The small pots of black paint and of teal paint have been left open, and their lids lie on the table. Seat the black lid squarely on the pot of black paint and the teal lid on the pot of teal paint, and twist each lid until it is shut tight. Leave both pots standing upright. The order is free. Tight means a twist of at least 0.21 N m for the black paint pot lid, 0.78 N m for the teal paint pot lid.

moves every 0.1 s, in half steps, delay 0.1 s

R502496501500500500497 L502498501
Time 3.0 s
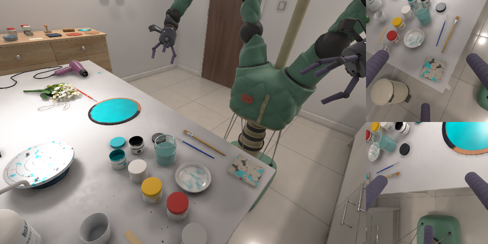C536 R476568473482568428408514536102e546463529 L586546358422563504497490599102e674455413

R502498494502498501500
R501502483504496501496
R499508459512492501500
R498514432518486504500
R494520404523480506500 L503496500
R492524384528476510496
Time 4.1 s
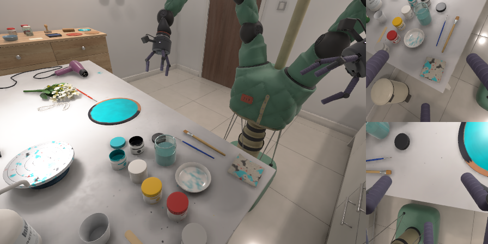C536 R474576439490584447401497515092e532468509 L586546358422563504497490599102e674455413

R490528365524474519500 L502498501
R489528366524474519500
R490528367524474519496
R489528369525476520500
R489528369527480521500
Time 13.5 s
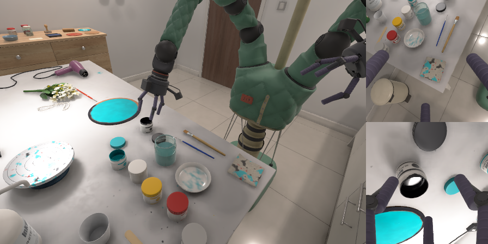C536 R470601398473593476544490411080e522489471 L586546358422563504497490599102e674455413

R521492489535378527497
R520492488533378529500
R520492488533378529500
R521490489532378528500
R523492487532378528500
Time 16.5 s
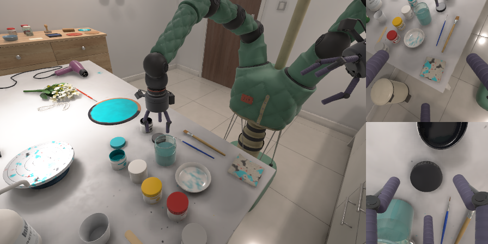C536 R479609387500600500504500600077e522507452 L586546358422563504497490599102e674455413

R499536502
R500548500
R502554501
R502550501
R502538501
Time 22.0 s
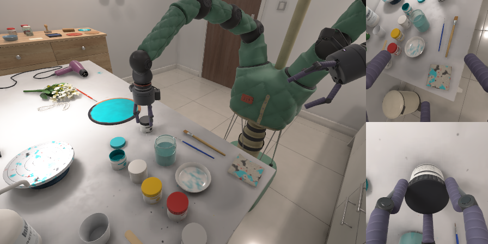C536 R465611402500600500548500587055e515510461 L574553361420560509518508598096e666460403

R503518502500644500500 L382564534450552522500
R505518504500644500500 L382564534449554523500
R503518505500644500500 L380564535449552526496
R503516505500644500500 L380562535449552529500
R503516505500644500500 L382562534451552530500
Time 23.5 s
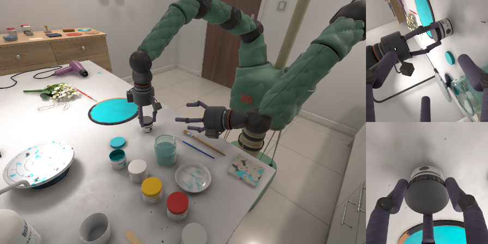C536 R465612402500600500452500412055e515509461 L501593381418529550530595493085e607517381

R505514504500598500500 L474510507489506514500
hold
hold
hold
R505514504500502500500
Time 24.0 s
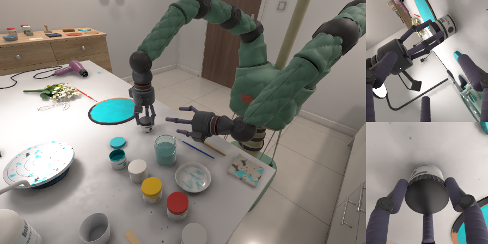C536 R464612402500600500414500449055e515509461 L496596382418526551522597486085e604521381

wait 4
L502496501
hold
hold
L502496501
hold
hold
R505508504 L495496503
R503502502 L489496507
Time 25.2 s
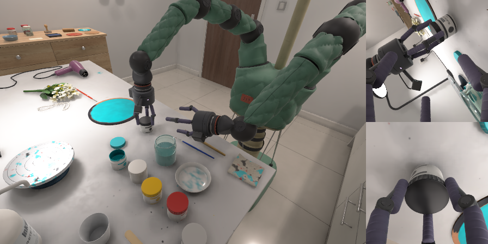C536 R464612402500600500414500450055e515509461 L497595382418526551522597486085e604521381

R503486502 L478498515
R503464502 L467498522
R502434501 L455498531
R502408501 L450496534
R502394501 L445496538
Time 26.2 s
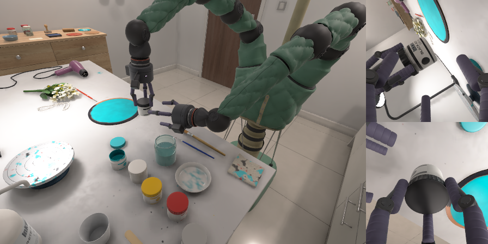C536 R464586402500600499414499449055e519494465 L477596394419526552522596486082e591527390

R504474501 L443496539
R502486501 L450496534
L463496527
L476496517
hold
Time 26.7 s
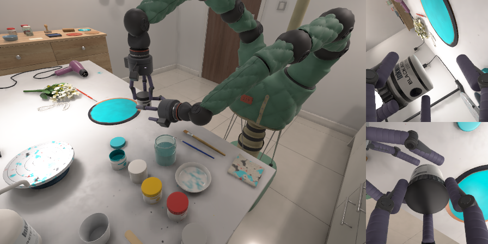C536 R464582402500600500414500449055e520493465 L466596401419527552522596486082e585531395

L498496503502500501460
L500496503502500501460
L500496503500500500460
L502496501500500500460
L503496502500500500470
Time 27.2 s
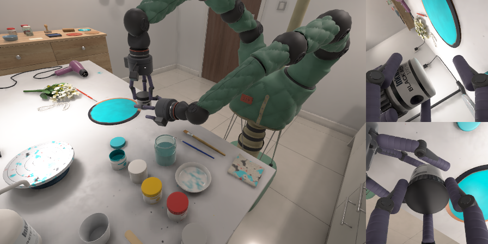C536 R464582402499600499414499449055e520493466 L464596402419526552522597486062e584532396

L503498500
R504496501501504498500
R504496501501522498500
R504494501501544498500
R504494501501560498500 L503496500
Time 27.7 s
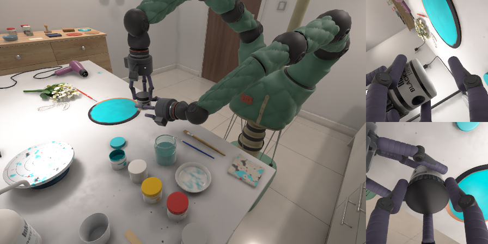C536 R464582402500600499411499455055e520494465 L464596402419526552522597486061e584532395

R504494501501566498500 L503496500499498502500
R504494501500564500500
R504494501500560500500
R504494501501552498500
R503494500501546498500
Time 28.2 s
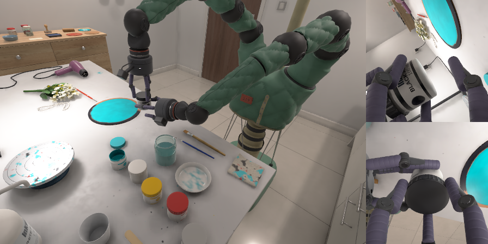C536 R464582402500600499400500494055e520493465 L465595402420526554522597486062e583533395

R500496500500538500500
hold
hold
hold
hold
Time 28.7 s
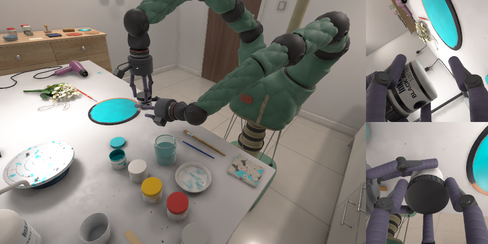C536 R465582402501600500401501510055e520494465 L464596402420526555522597485062e583533395

hold
L502496497500492500522
hold
hold
hold
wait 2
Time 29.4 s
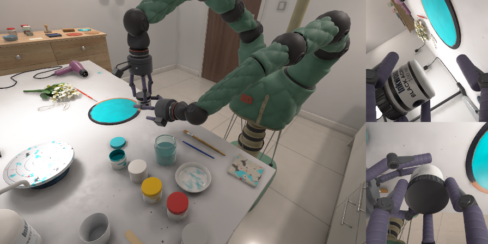C536 R464582402500600500401500514055e520494465 L464596402419526553522596486084e584532395

hold
L510496497
L520496491
L537496479
L556496468
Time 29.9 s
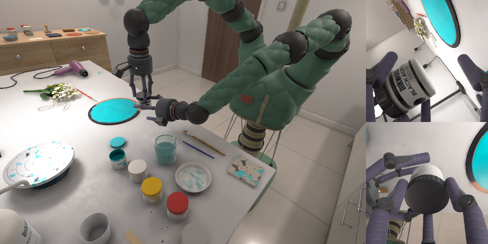C536 R464582402500600500401500514055e520494465 L466596401419526552522596486084e585531394

R504504501 L572492455
R504518501 L582492450
R504546501 L589488445
R503572500 L593486444
R503594500 L592482445
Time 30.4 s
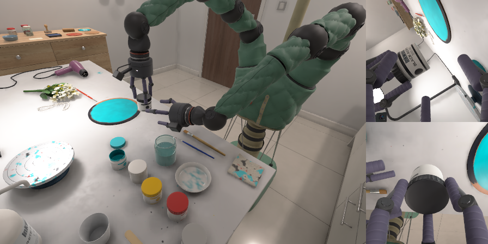C536 R464587402500600500401500514055e519497464 L481595391418526551522597486084e596524387

R503604500 L588480447
R503596502 L572482457
R503582502 L553486468
R502558501 L531490484
R502540501
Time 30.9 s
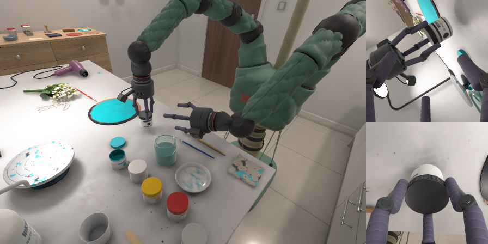C536 R464607402500600500401500514055e516507462 L496592381418526551522597486084e605518381

R502522501
R502512501500500500517
hold
R502500501
hold
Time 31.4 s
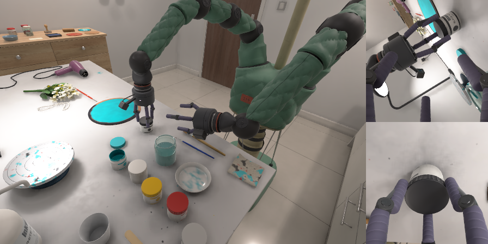C536 R464612402500600500401500513055e515509461 L497592381419526552522596486084e606518381

hold
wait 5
R504496501
hold
hold
R503496500
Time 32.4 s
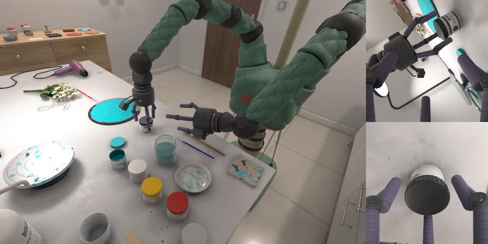C536 R465612402500600500401500513073e515509461 L497592381419526552522596486084e606518381

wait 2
R502488501 L513492500
R502480501 L526486500
R503464500499498502500 L549472496
R501454496496494502500 L568462495
R500450484490484503500 L582454493
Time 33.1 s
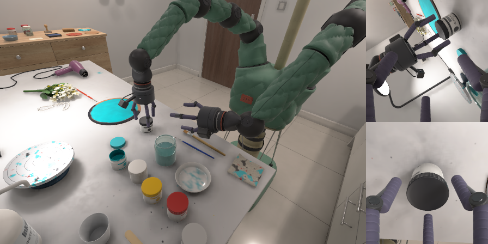C536 R464608401500600499401500512073e516507462 L503589380418526551522597486084e610513380

R495450473481470505503 L582456496500500500500
R493460457471454510503 L569464496
R489472446464442517500 L550472498
R488482434460434525500 L528484500
R483488428457430532505
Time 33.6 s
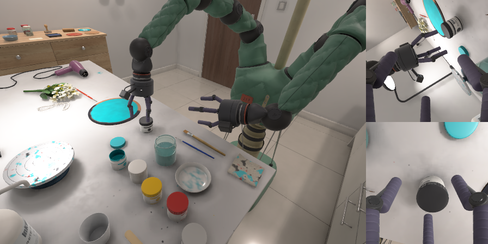C536 R463601392495598479402491481076e517501465 L516582379418526551522596486084e620504380

R482488422459430542500
R481490421462432549500
R480486418467434558500
R479488417472438565504
R479494417479446565500
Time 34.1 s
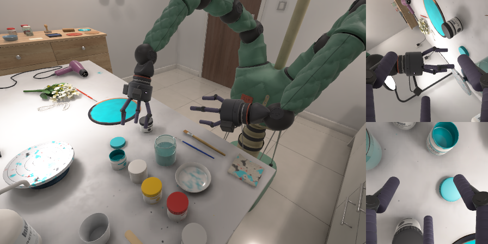C536 R458599375481584449433451445082e517502465 L517582379418526551522596486084e621504380

R478502421486456560500
R479510430490470548500
R482518442494480536500
R487518459
R493514474
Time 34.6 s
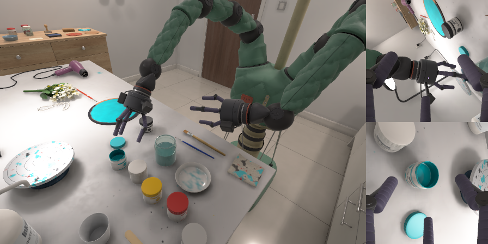C536 R454602361468571438466430437082e517510459 L517582379418526551522596486084e620504380

R497508488
R501502496499500502500
hold
hold
hold
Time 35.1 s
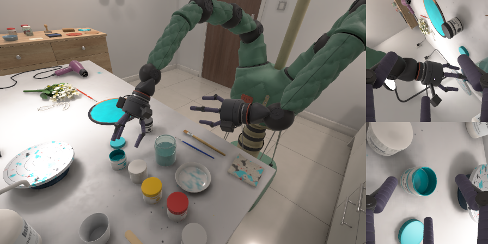C536 R453603359467571437467429437082e517512457 L517582379418526552522596486084e621504380

R498502499
R495510493
R488522483
R484530475
R481534470
R482536468
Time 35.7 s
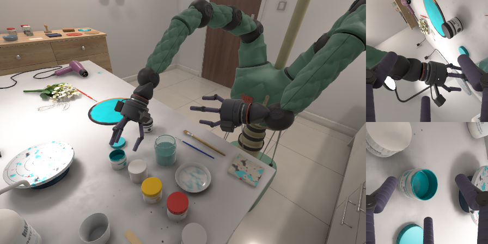C536 R451607356468571437467429437082e517521454 L517582379418526551522596486084e621504380

R484534469
R487532472
R489522479
R494516485
hold
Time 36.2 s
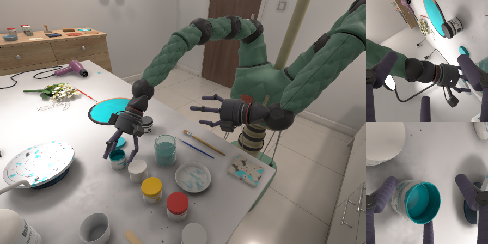C536 R447615349468571437467429437082e519534448 L517582379418526551522596486084e621504380

R501500498500500500460
R500496500500500500460
R502498501500500500460
hold
hold
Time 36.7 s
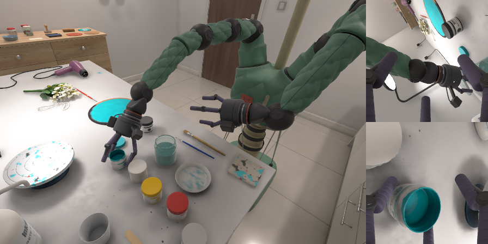C536 R447616348468571437467430437082e519537448 L517582379418526552522596486084e621504380

hold
hold
R502496501
R502496501500500500463
hold
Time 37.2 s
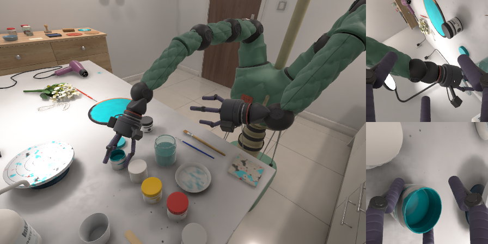C536 R447616348468571437467429437062e519537448 L517582379418526552522596486084e621504380

hold
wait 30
R503488502
R503480502
R503464502
R503448505
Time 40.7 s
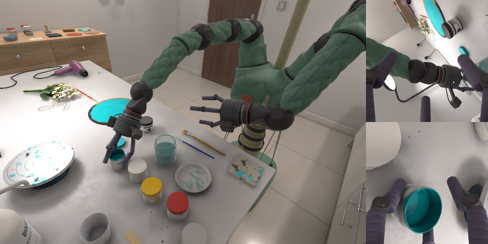C536 R447614348468571437467429437062e519535448 L517582379418526552522596486084e621504380

R508436509
R512426514500502500500
R526430528500504500500
R537438540500508500500
R547456550502510501500
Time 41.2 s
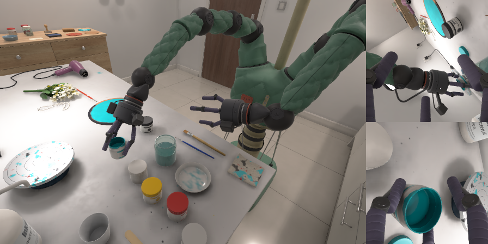C536 R450601352466571438466429438062e519518452 L517582379418526552522597486084e621504380

R550470552501510498500
R553482552501510498500
R553488552501512498500
R556492555500512500500
R557496557500512500500
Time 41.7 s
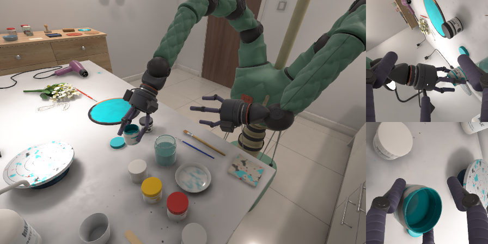C536 R460597363461571441461429441062e524506461 L517582379418526552522597486084e620504380

R563502562500512500500e558502546
R566508565501514498500e560500547
R566514565501514498500e561508546
R563524565500514500500e564524545
R558540559500512500500e560538540
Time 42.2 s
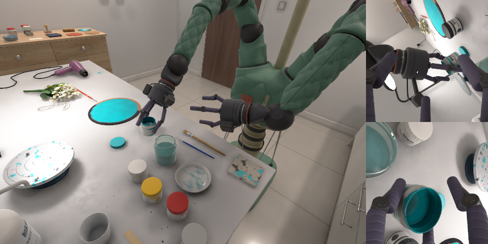C536 R472598376456571445456429445062e538506472 L517582379418526552522597486084e620504380

R547554547500510500500e550554527
R532562533
R518564519
R508558509
R505546504
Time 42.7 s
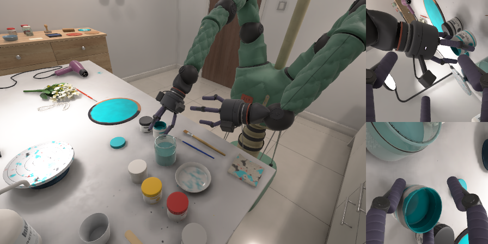C536 R479611382453571447453429447062e546518476 L517582379418526552522596486084e620504380

R503532502
R503518502
R500508503500500500518
hold
hold
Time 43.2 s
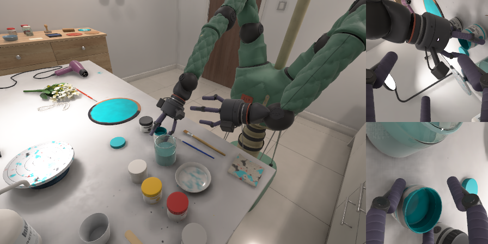C536 R479616382453571447453429447062e546522475 L517582379418526551522596486084e620504380

hold
hold
hold
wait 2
R506490505 L502488501
R510482510 L502478501
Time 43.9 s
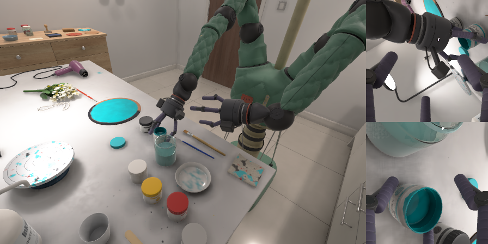C536 R479616382453571447453430447080e546522475 L517582379418526552522596486084e620504380

R516466518 L502460501
R520454523499502502500 L502446504
R510444526502508501500 L500436503
R494442523503514500500 L502436501
R459446511507524498500e474456482 L502446501
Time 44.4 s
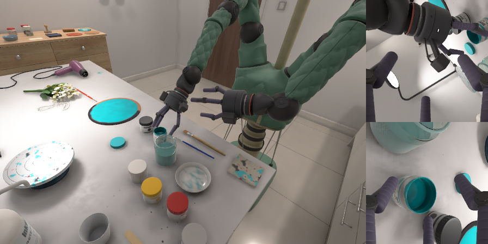C536 R481607387451571449452429448080e549515480 L517572379418526551522596486084e623497382

R426456500509532495500 L502460501
R395468488513540490500e434488432 L502476501
R380476484515542484503e428514420
R382484481515536478500e428534420
R394492480511528476500
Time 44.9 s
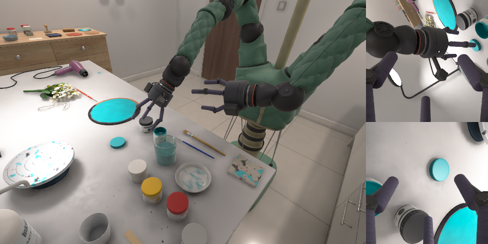C536 R460601385447579469434438458082e537513468 L517567379418526551522596486084e624494383

R411504481509520476500
R425514482505514481500 L500496503
R447520486503508487500
R469520491
R485514496
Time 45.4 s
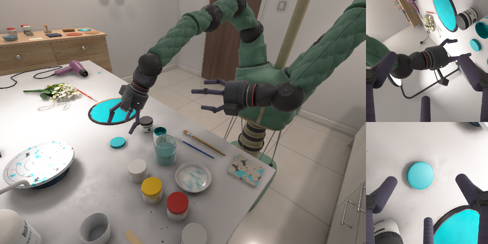C536 R445604381455587478422450462083e527522457 L517567379418526551522596486084e624494383

hold
hold
hold
hold
R498502499
R494510498
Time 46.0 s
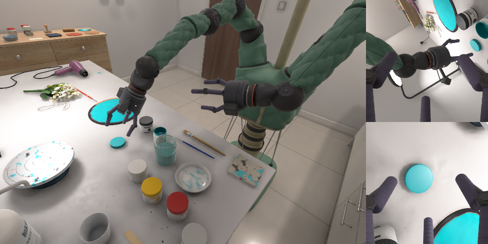C536 R444605380455587478422450463083e526524457 L517567379418526552522596486084e624494383

R487524494
R481534492
R477540490
R477544490
R477542490
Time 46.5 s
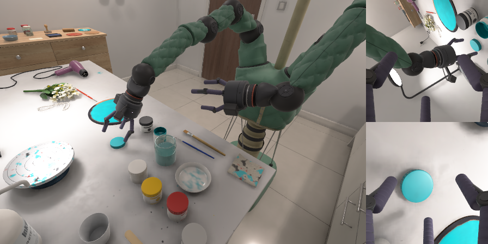C536 R440613378455587478422450462083e524533453 L517567379418526551522596486084e624494383

R481540492e485554478
R485530493e490542484
R490518497e491530488
R496506499
R499500502499500502460
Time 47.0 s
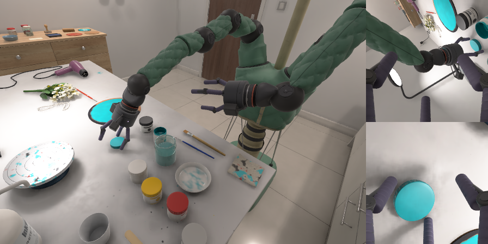C536 R436620377455587478422450462083e522540450 L517567379418526551522596486084e624494383

R502498501500500500460
R502498501500500500460
R502496501500500500460
R503496502500500500466
hold
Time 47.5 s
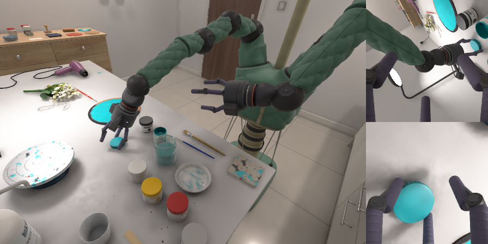C536 R436620376455587478422450462066e522541450 L517567379418526552522596486084e624494383

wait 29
R505488504
R506478505
R513456506500496500500
R522436507500492500500
R537420511500484500500
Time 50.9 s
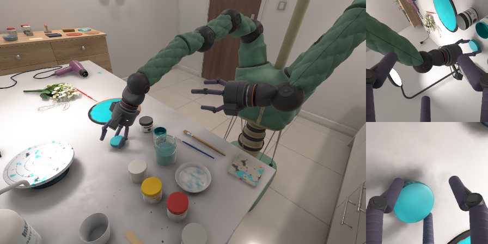C536 R437616377455587478422450462066e522534452 L517567379418526552522597486084e624494383

R550412517501480498500
R571418523501472498500
R589432527501464498500
R599456527501460498500
R596474527501460498500
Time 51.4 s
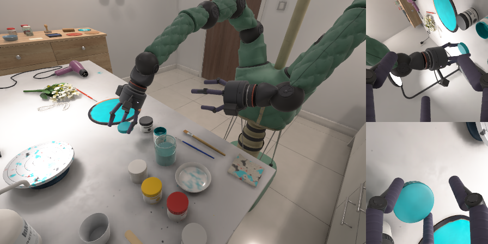C536 R450600380460586470431450448066e526511463 L517567379418526552522597486084e624494383

R578490524500468497500
R558496517498476499500
R533498510
R516498505500494500500
hold
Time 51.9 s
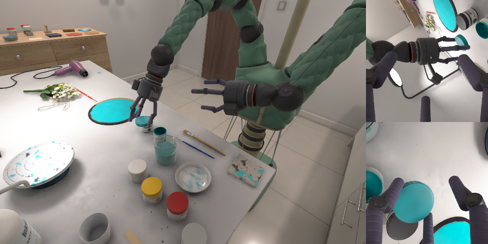C536 R463599384466586463442450436066e529503469 L517567379418526552522597486084e624494383

hold
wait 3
R500496500
hold
hold
hold
